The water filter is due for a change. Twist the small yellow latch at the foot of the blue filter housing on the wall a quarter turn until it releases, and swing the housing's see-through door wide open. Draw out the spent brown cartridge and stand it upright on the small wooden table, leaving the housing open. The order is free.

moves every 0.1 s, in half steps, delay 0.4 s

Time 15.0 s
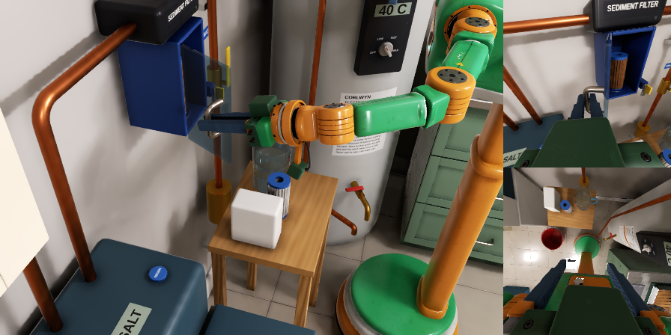C540 R577606512501600501529499596080e604559554 L480624419415529544546501589010e577607414

L513502494
L528498489500500500500
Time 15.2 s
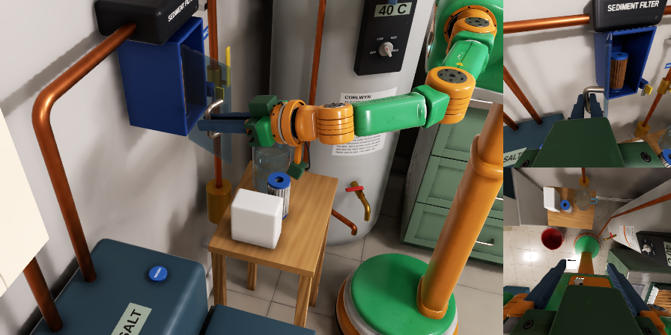C540 R577606512501600501529499596080e604559554 L480624419415529544546501589010e577607414

L549496479
L566496471
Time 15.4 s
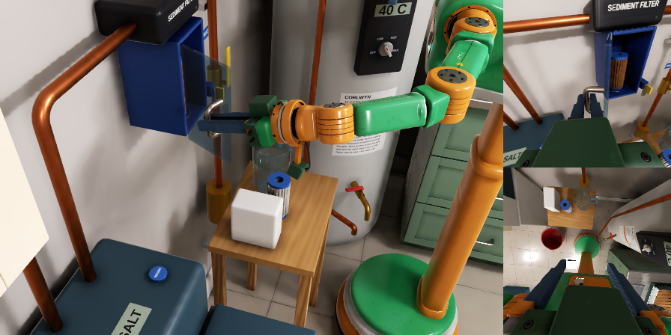C540 R577606512501600501529499596080e604559554 L480625419415530543546500589020e578607413

L576494484499498497500
L582494509499494494500
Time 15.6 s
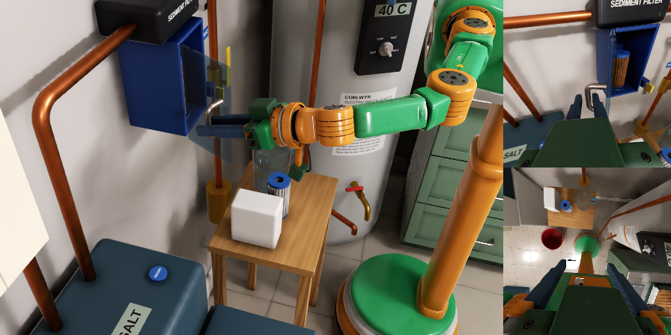C540 R576606512501600501529499596080e604559554 L481625417415531543545500589020e580607412

L567494547497490493500
L550490582497486493500
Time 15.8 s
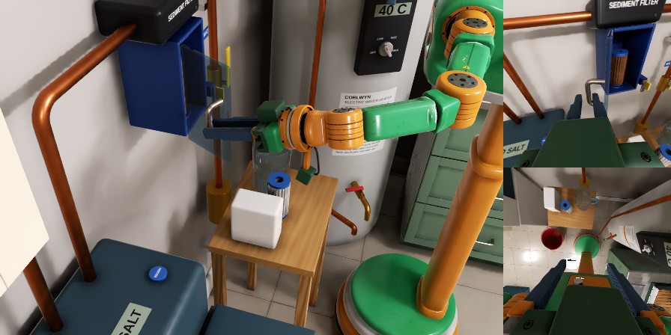C540 R577606512501600501529499596080e604559554 L486625415415531543545500589020e586607410

L533488597497486493500
L524490596496488491500
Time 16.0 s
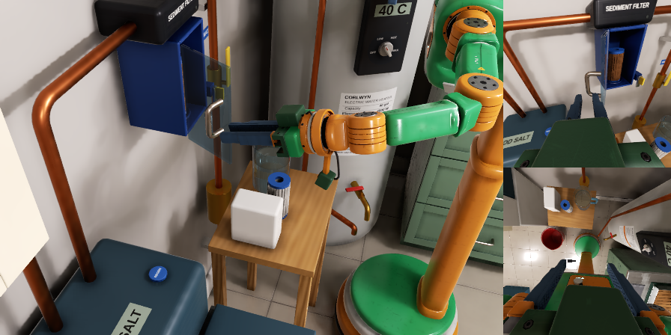C540 R577606512501600501529499596080e604559554 L492625413415531542544500590020e590607409

L507492585498492492500
L490494572500496493500
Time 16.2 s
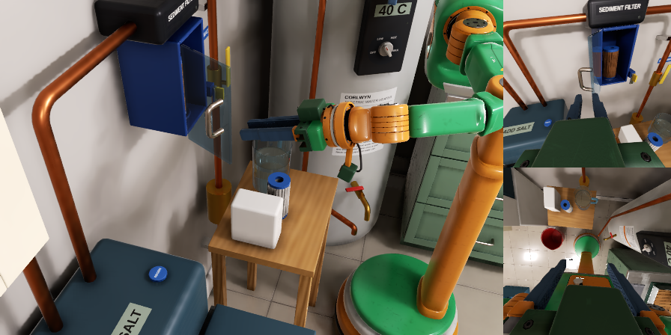C540 R577606512501600501529499596080e604559554 L499624416414534538540500591020e601605407

L479498567500498496500
L458500563499498494500
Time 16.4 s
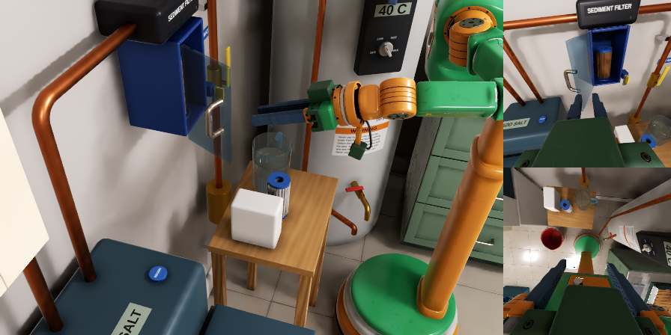C540 R577606512501600501529499596080e604559554 L504623428413537531533500594020e607593409

L432502559499500494500
L416500551
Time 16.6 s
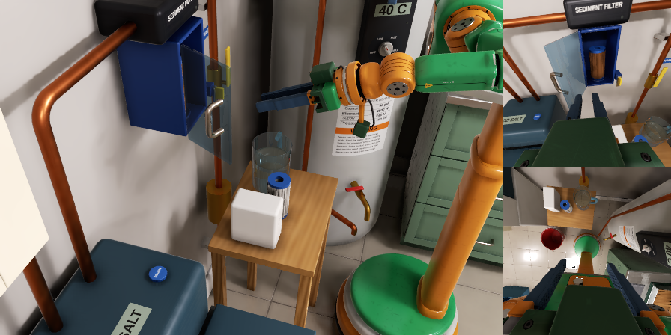C540 R577606512501600501529499596080e604559554 L504622436413541527530501595020e603582413

L415500541
L433498526
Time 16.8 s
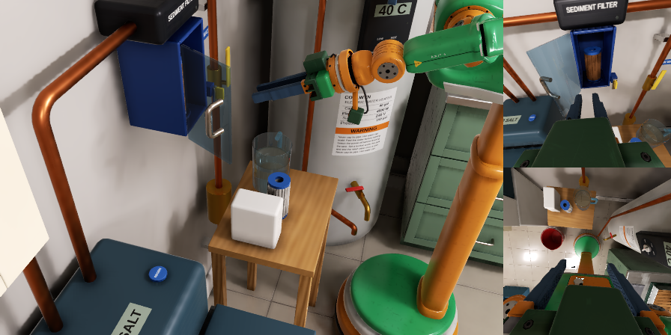C540 R577606512501600501529499596080e604559554 L501622442414543526529501596020e595572420

L453498515502500501500
L476496508
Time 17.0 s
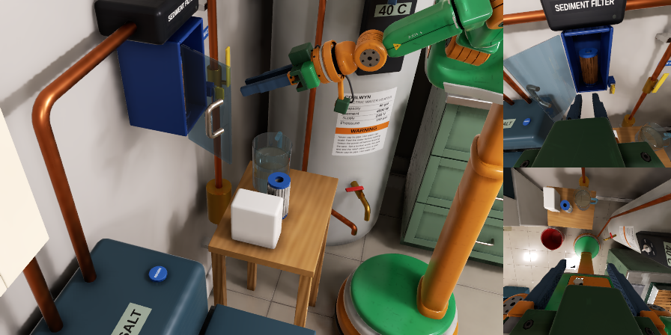C540 R577606512501600501529499596080e604559554 L492623448415546525529501596020e585570426

L492496505
hold
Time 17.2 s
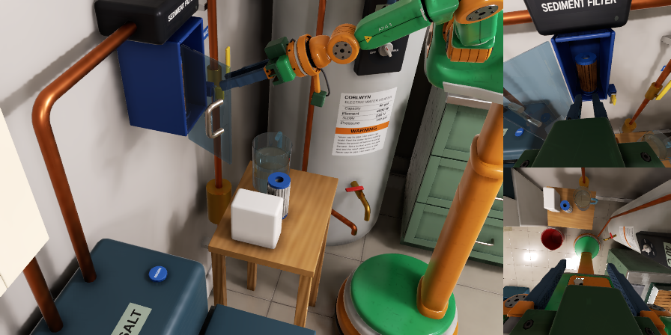C540 R577606512501600501529499596080e604559554 L483623452415546526529501596020e578572428

hold
L494500506500500500540
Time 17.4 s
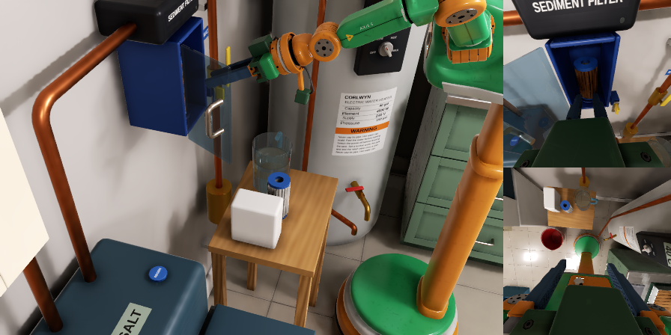C540 R577606512501600501529499596080e604559554 L479623453415546526529500596020e576573428

L485500509500500500540
L481500512500500500540
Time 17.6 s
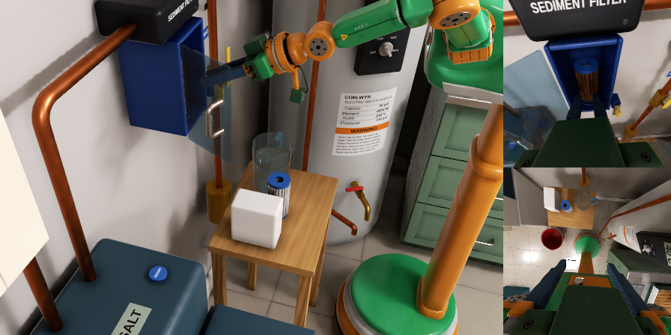C540 R577606512501600501529499596080e604559554 L478623453415546526529500596020e575574429

L478498512502500501520
L475498513
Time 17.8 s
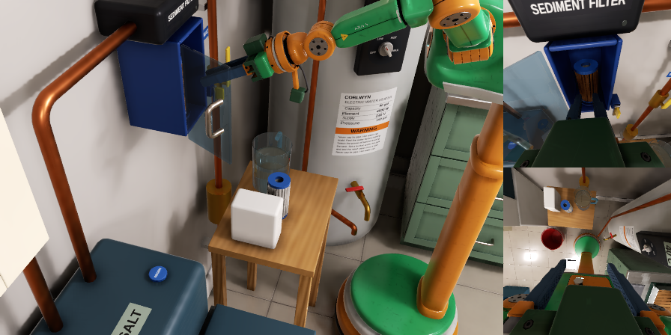C540 R577606512501600501529499596080e604559554 L478623453415545526529500596020e574574429

L470498514499500502500
L460498517
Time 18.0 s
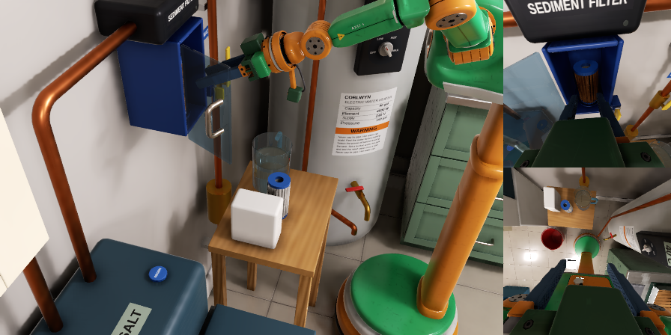C540 R577606512501600501529499596080e604559554 L476623454415546526529500596058e572575430

L455498519
L457498515
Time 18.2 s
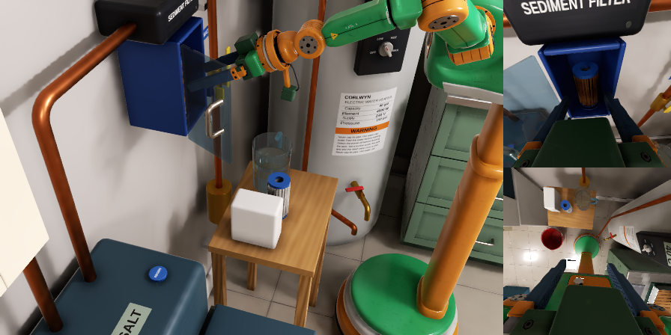C540 R577606512501600501529499596080e604559554 L473623456415546526529499596067e570577430

L463498514
L471498512
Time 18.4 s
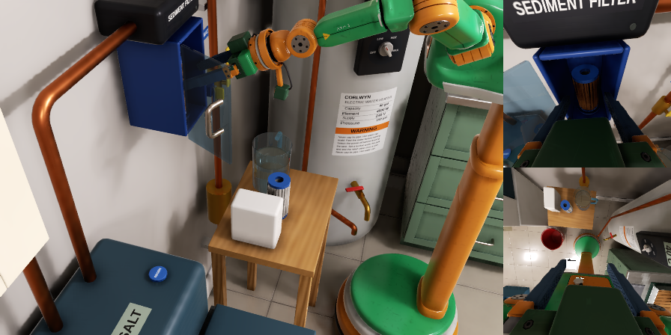C540 R577606512501600501529499596080e604559554 L469623457415546526530500596067e566579432

L480498509
L492496505
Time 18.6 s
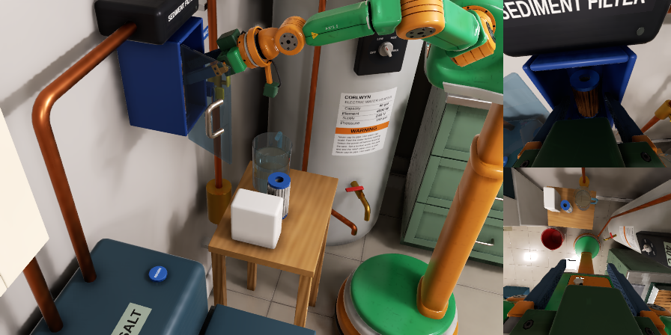C540 R577606512501600501529499596080e604559554 L464623459415546526530500596067e563583434

hold
hold
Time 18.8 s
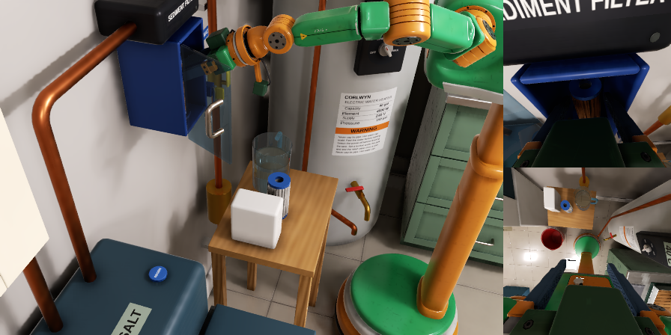C540 R577606512501600501529499596080e604559554 L460623460415546526530500596067e560586435

hold
hold
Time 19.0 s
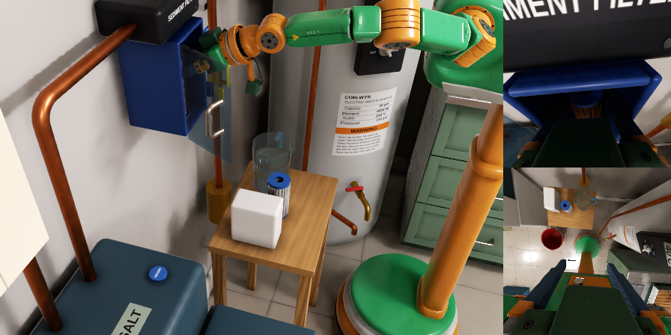C540 R577606512501600501529499596080e604559554 L458623461415546527530500595067e559587436

hold
hold
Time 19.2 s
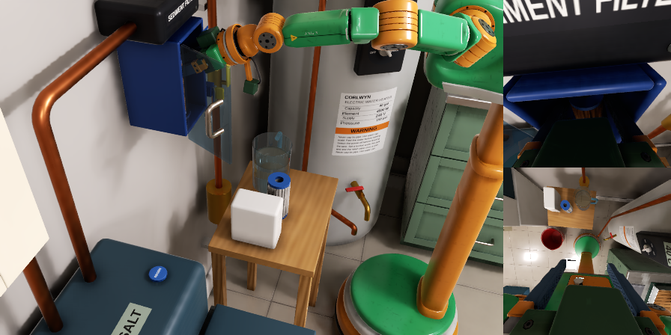C540 R577606512501600501529499596080e604559554 L457623461415546527530500595067e559588436

L507498504
hold
hold
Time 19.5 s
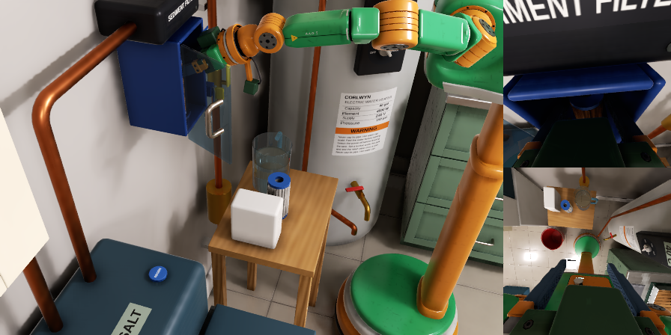C540 R577606512501600501529499596080e604559554 L457623461415545527530500595067e559588436

hold
hold
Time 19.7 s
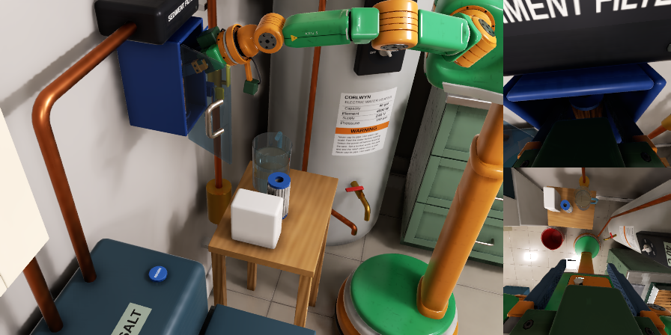C540 R577606512501600501529499596080e604559554 L457623461415545527530500595067e559588436

hold
Le500514493
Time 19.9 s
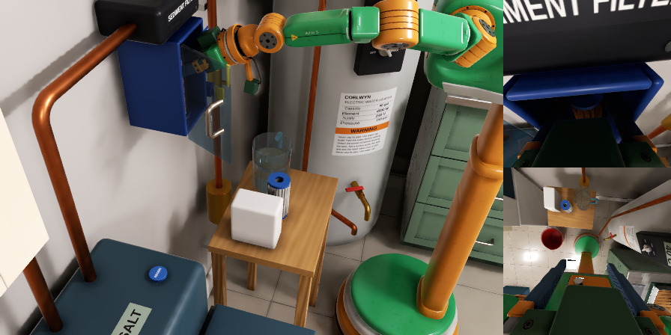C540 R577606512501600501529499596080e604559554 L458623461415545527530500595067e559588436

Le498522489
L505498503500500500460e496522491
L505498503500500500460e499514494
L505500503500500500460e498506499
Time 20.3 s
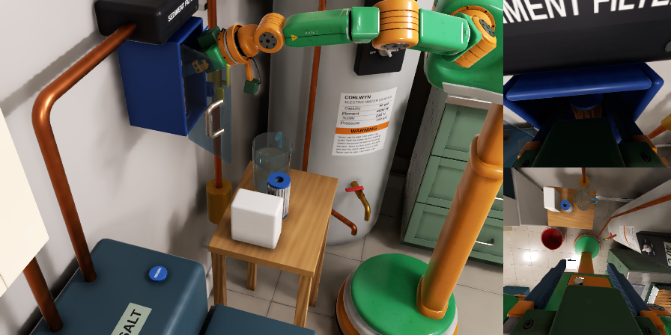C540 R577606512501600501529499596080e604559554 L458623461415545527530500595067e559588436

L505500503500500500490e499504502
L505498503500500500490e499502502
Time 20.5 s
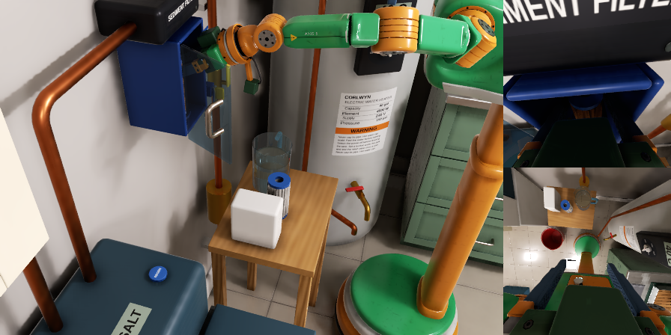C540 R577606512501600501529499596080e604559554 L458623461415546527530500595066e559590434

L508488503499500502490e504496498
L513474499
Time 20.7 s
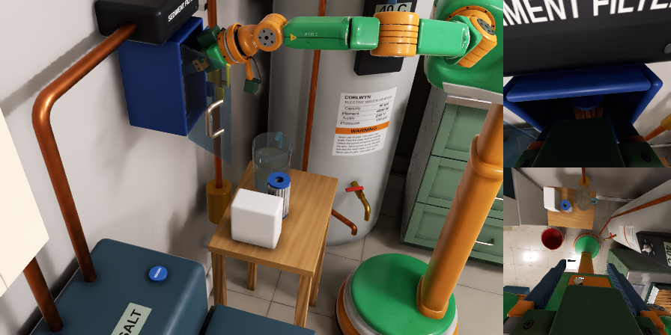C540 R577606512501600501529499596080e604559554 L458622461415545527530500595060e559591434

L527470496
L543474492500500500500
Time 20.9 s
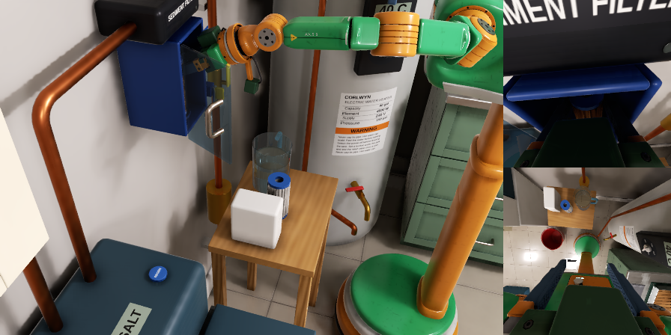C540 R577606512501600501529499596080e604559554 L458622461415546527530500596060e559591434

L567484484
L590496477
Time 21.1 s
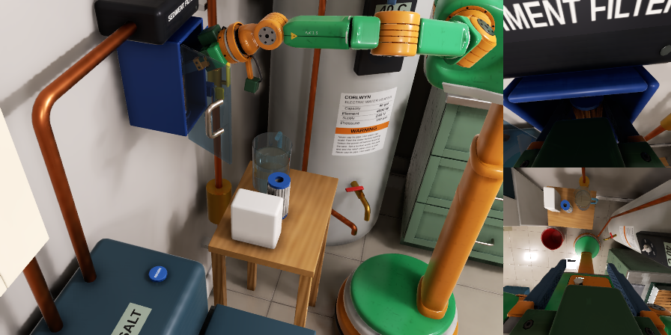C540 R577606512501600501529499596080e604559554 L458621461415545526530500596060e559591434

L605508472e578526422
L608520472501500498500e579582417
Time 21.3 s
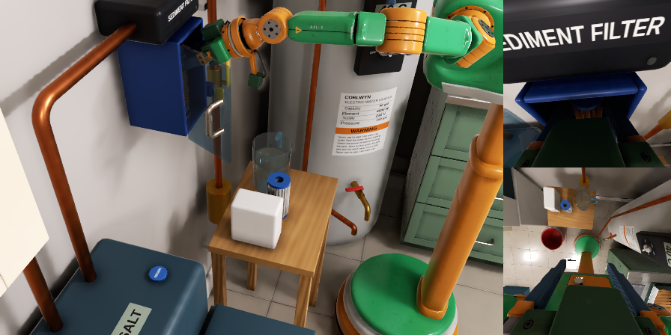C540 R577606512501600501529499596080e604559554 L460618460415545526530500596060e561589432

L591546480
L569578492e543668470
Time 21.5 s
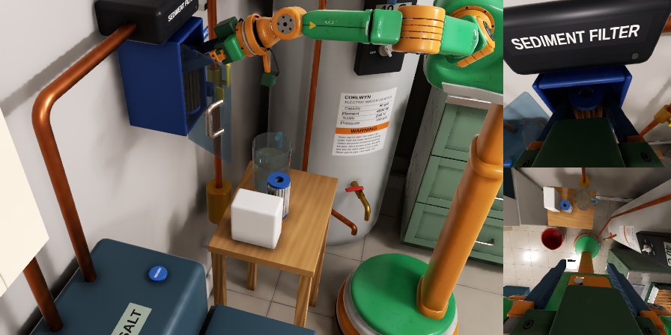C540 R577606512501600501529499596080e604559554 L470617457415545526529501596060e570586424

L551598502e537652498
L542608508e544616509
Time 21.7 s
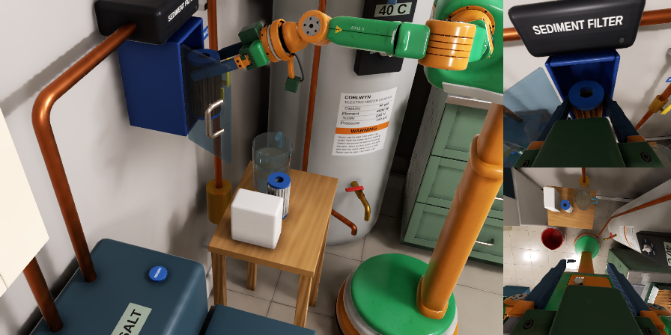C540 R577606512501600501529499596080e604559554 L482619453415545525529500596060e579593415

L550602518e550586515
L563592531e556576519
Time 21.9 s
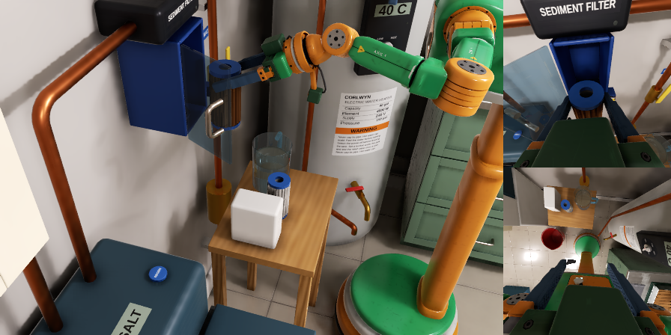C540 R577605512501600501529499596080e604559554 L489626452415545526529500596060e583611411

L573580537
L579576543
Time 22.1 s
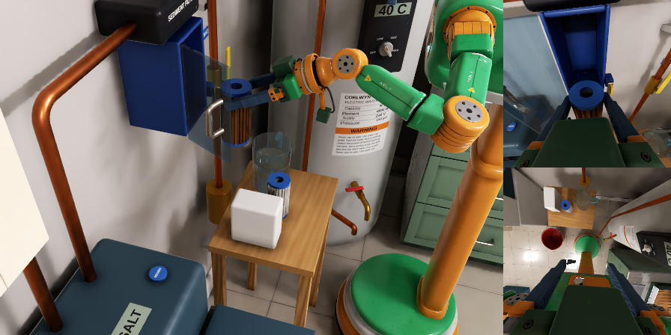C540 R577606512501600501529499596080e604559554 L493638452415545526529500596060e587624412

R503500502 L579572548
L579570550
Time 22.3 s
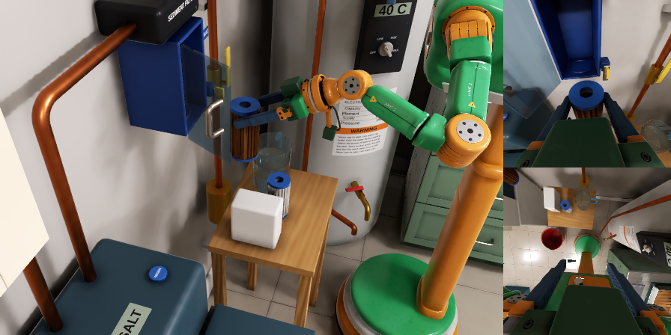C540 R577606512501600501529499596080e604559554 L499648455415545526529500596060e593632415

L576574548501502498500
L574580544
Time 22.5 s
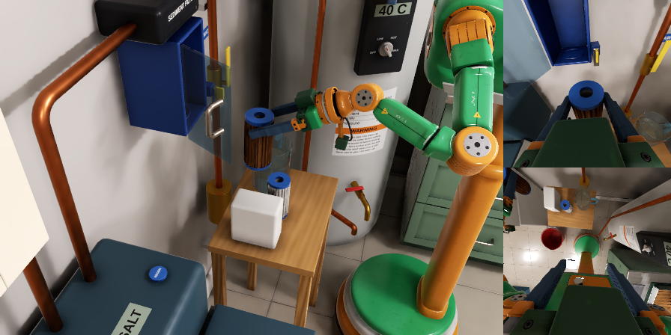C540 R577606512501600501529499596080e604559554 L505654458414545525529500596060e597636416

L565588539
L557596534
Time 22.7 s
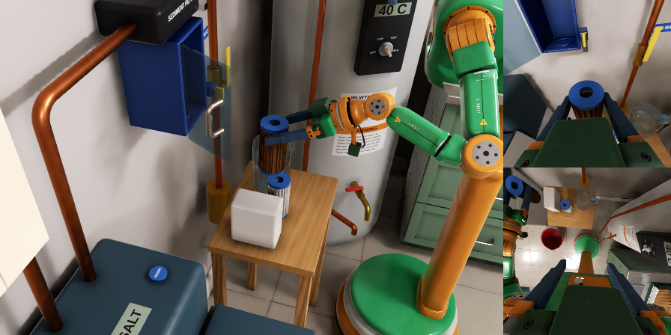C540 R577606512501600501529499596080e604559554 L515663464414545525529500596060e609645423

L540604523
L524612515
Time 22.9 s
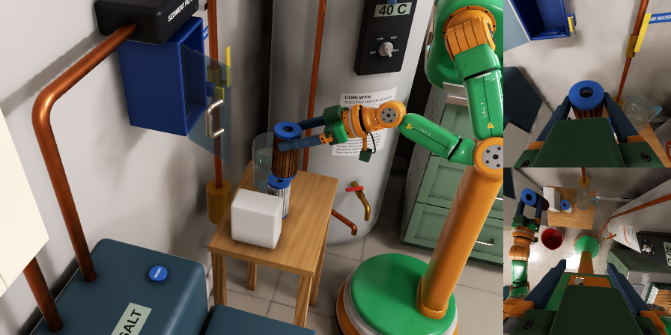C540 R577606512501600501529499596080e604559554 L520669467414545526529500596060e614647426

L512614508
L507612504
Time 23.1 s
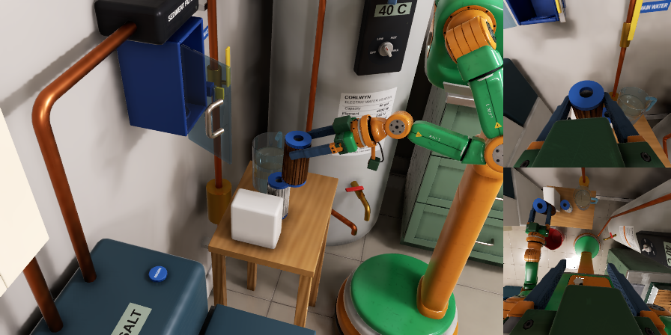C540 R577606512501600501529499596080e604559554 L528681472414545526529500596060e625650436

L504602500
L504588500
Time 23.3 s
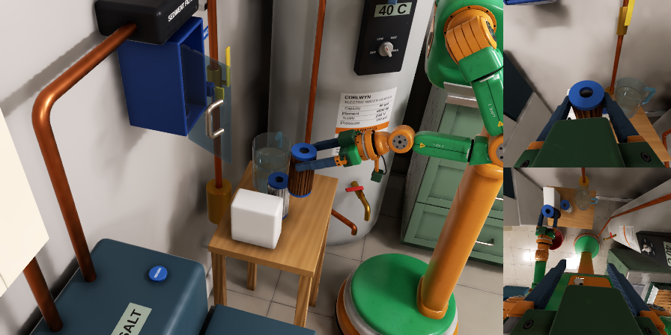C540 R577606512501600501529499596080e604559554 L530690473414544526529500596060e627650438

L504566500
L504546500
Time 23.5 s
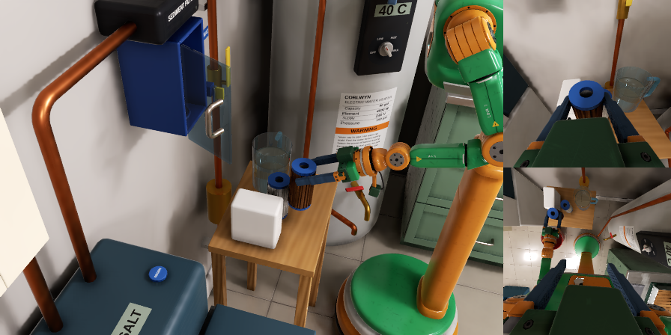C540 R577606512501600501529499596080e604559554 L530705474414544526529500596060e625654445

L504524500
hold
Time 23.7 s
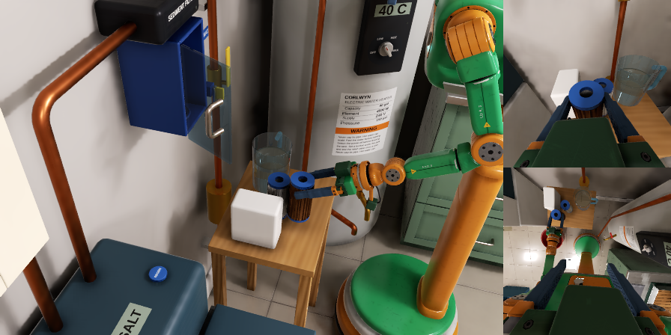C540 R577606512501600501529499596080e604559554 L530715474414544526529500596060e621657449

hold
hold
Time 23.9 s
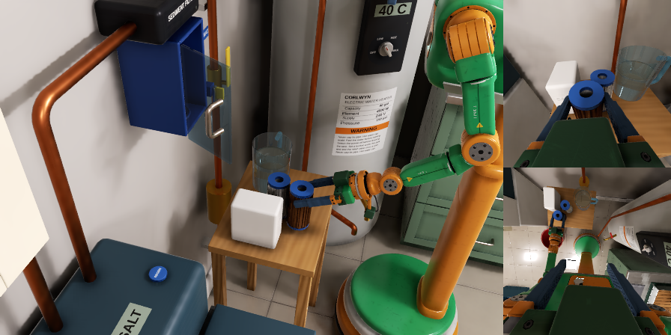C540 R577606512501600501529499596080e604559554 L530719474414545526529500596060e620658450

hold
hold
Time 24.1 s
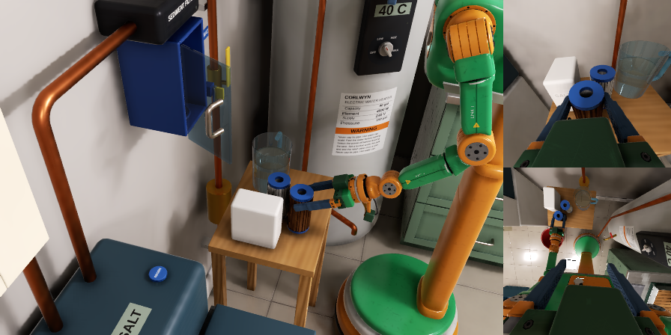C540 R577606512501600501529499596080e604559554 L531721474415546526529500596060e618659451

L499498497
hold
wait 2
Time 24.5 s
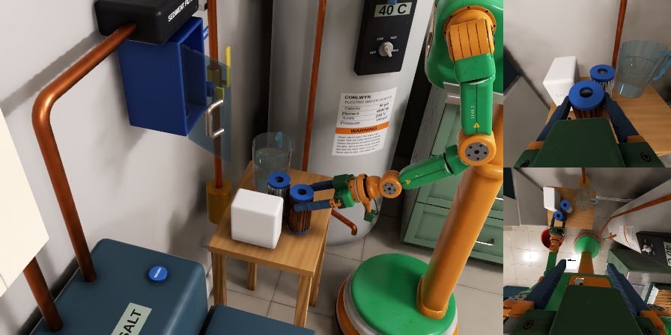C540 R577606512501600501529499596080e604559554 L531721474415546526529500596060e618659451

hold
L502500501
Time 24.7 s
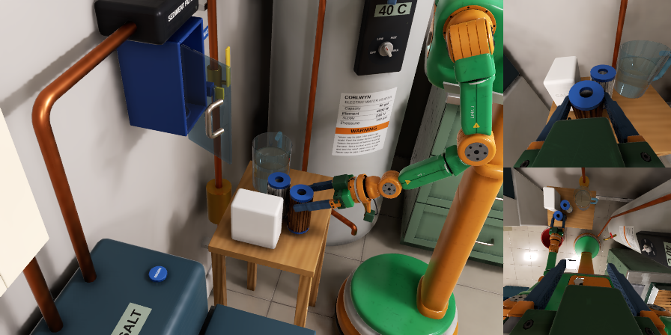C540 R577606512501600501529499596080e604559554 L530721474415546526529500596060e618659451

R503502502
R503504502 L502502501
R503504502e500506500 L502504501e499506497
R504506500e501508498 L502506501e501508498
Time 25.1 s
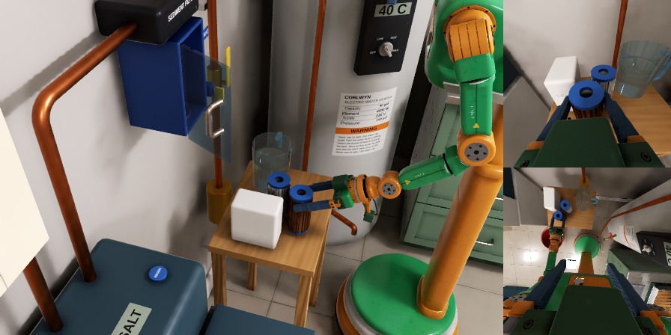C540 R577606512501600501529499596080e604559554 L530721473415546526529500596060e618659451

R504506500e501508498 L503506499e501508498
R503508502e500508500 L503504499e501508498
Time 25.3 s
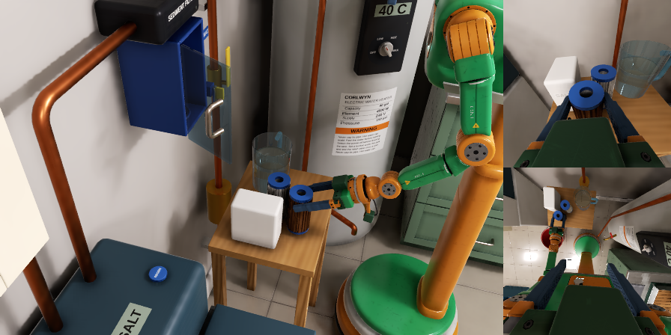C540 R577606512501600501529499596080e604559554 L530721473415546526529500596060e618659451

R503508502e500510500 L502506501e500510500
R503508502e500510500 L502508501e500510500
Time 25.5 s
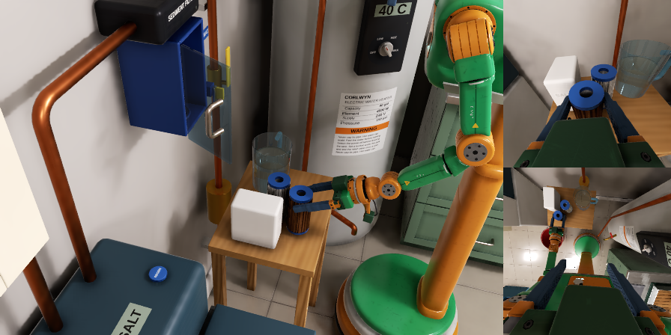C540 R577606512501600501529499596080e604560554 L530722474415546526529500596060e618660451

R503510502e500510500 L502508501e500510500
R503500502e500500500 L502498501e500500500
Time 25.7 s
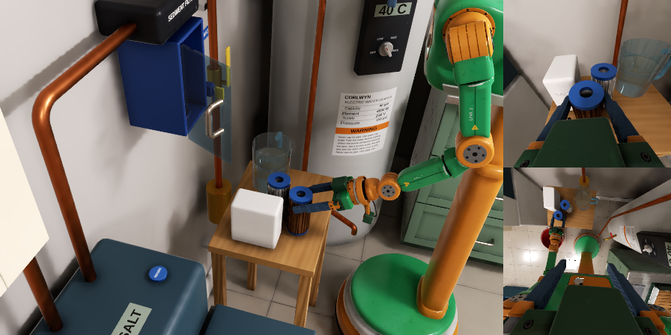C540 R577607512501600501529499596080e604560554 L530723473415546526529500596060e618660451

hold
hold
